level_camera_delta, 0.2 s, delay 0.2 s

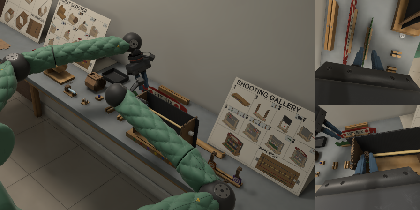R -13 960 1325, 46 64 62, 81 0 -59, 11. L -18 1022 1559, 28 93 -25, -68 0 -73, 24. Base. Camera 1124, 3 58 81, 100 -4 0

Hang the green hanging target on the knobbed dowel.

R501504500500500500515 L500500500500500500500 B500500500
